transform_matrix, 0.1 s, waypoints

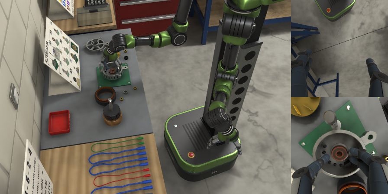R 538 -276 67, -1 1 -100, -76 65 1, 47, tips 0 -33 146, 12 32 146, -12 32 147. L 198 481 100, 0 0 -100, -81 59 0, 126, tips 0 75 145, 12 -74 147, -12 -74 147. Base. Camera 798 1129 1439, -20 -62 -76, -94 34 -3
right matrix: -0.654 -0.757 -0.006 0.538 -0.757 0.654 0.006 -0.276 -0.001 0.008 -1.000 0.067; gripper: 0.047; thumb: 0.000 -0.033 0.146; index: 0.012 0.032 0.146; middle: -0.012 0.032 0.147
left matrix: -0.589 -0.808 0.001 0.198 -0.808 0.589 -0.001 0.481 0.000 -0.002 -1.000 0.100; gripper: 0.126; thumb: 0.000 0.075 0.145; index: 0.012 -0.074 0.147; middle: -0.012 -0.074 0.147
base: 0.000 0.000 0.000

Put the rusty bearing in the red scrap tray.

right matrix: -0.654 -0.756 -0.005 0.539 -0.756 0.654 0.006 -0.276 -0.001 0.008 -1.000 0.063; gripper: 0.037; thumb: 0.000 -0.028 0.146; index: 0.012 0.027 0.146; middle: -0.012 0.027 0.147
left matrix: -0.587 -0.810 0.002 0.198 -0.810 0.587 -0.006 0.481 0.004 -0.005 -1.000 0.100
